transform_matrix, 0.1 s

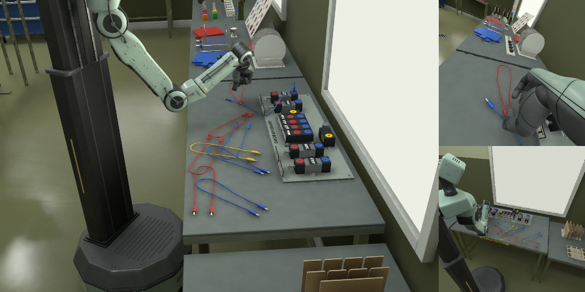R 358 489 74, -20 -3 -98, -8 100 -1, 13, tips 22 34 129, 23 79 131, 8 52 90, -13 49 80. Base. Camera 1178 -1266 906, -40 76 -51, 89 45 -4
matrix: -0.975 -0.084 -0.204 0.358 -0.080 0.996 -0.026 0.489 0.206 -0.009 -0.979 0.074; gripper: 0.013; thumb: 0.022 0.034 0.129; index: 0.023 0.079 0.131; middle: 0.008 0.052 0.090; ring: -0.013 0.049 0.080
base: 0.000 0.000 0.000

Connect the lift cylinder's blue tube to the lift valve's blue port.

matrix: -0.943 -0.110 -0.313 0.338 -0.105 0.994 -0.033 0.490 0.315 0.002 -0.949 0.045; middle: 0.007 0.052 0.090
